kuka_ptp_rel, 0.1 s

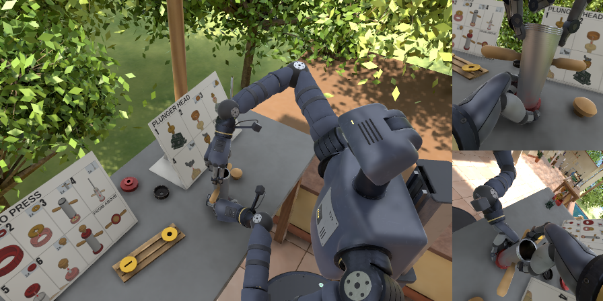R joints 125 71 -123 120 -58 55 142, 418 -221 982, 0 0 -100, 25 97 0, 48, tips 15 14 124, 24 78 126, 6 77 126, -10 43 55, -22 42 51. L joints 42 5 -87 106 -16 -65 120, 411 -224 839, 18 -75 -63, -98 -6 -21, 65, tips 19 -14 125, 21 -98 125, 1 -90 130, -10 -40 67, -22 -39 59. Torso joints 637. Base. Camera 384 550 1858, 2 -71 -70, -100 -6 3

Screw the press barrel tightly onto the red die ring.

R: PTP_REL {A1 -0.56, A2 -0.34, A3 0.48, A4 -0.64, A5 1.24, A6 0.83, A7 -2.49}
R: GRIP(48.1)
R: SET_thumb({thumb_x -0.6, thumb_y -6.6, thumb_z 0.5})
R: SET_index({index_x 0.7, index_y 3.3, index_z 0.2})
R: SET_middle({middle_x 0.0, middle_y 3.2, middle_z 0.6})
L: GRIP(50.4)
